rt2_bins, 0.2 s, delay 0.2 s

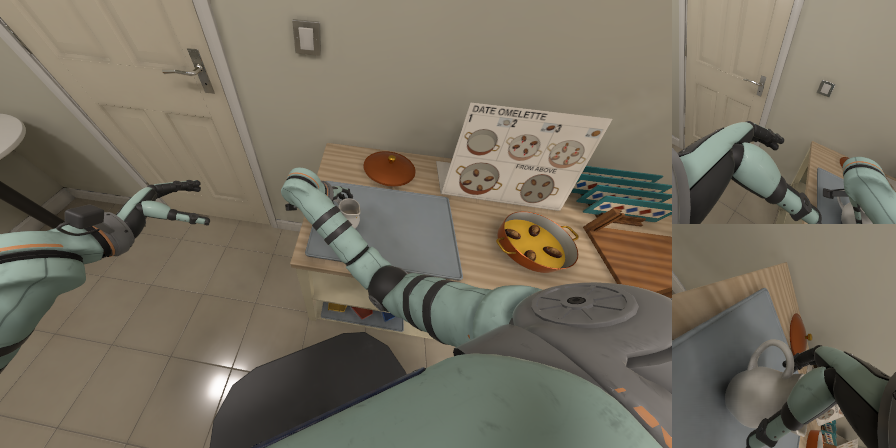R 498 -208 80, -33 -39 -86, 77 -64 0, 81, tips 13 -10 103, 20 88 105, 6 90 105. L 452 108 286, 13 -89 -45, -99 -16 3, 81, tips 13 10 103, 18 -89 104, 3 -89 105. Base. Camera 117 -26 604, 54 -22 -81, -34 -94 4

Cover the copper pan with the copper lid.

0 145 120 151 138 121 131 0 128 128 128 128 128 128 128 128 128 128 128 128 128 128 128 0 128 128 128 128 128 128 128 128 128 128 128 128
